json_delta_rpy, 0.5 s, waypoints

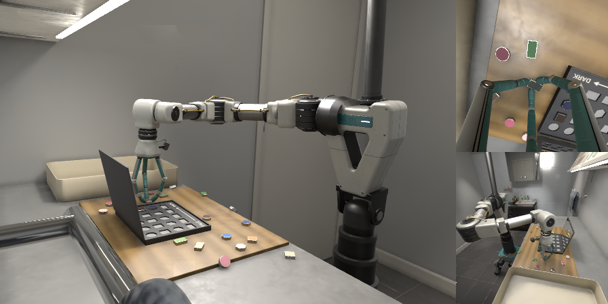R 567 -428 861, 0 0 -100, 19 98 0, 16, tips 0 -13 198, 15 7 199, -12 6 199. Base. Camera 968 600 1228, -57 -80 -18, -82 57 4

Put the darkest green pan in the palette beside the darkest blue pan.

{"arm": {"position": {"x": -8.5, "y": 38.2, "z": 24.4}, "rotation": {"roll": 0.1, "pitch": 0.1, "yaw": 5.2}, "grip": 0.01, "thumb": {"thumb_x": 0.0, "thumb_y": 3.0, "thumb_z": -1.0}, "index": {"index_x": -8.1, "index_y": -2.1, "index_z": -2.1}, "middle": {"middle_x": 8.7, "middle_y": -2.1, "middle_z": -2.3}}, "base": {"forward": 0.0, "left": 0.2, "turn_left": 0.0}}
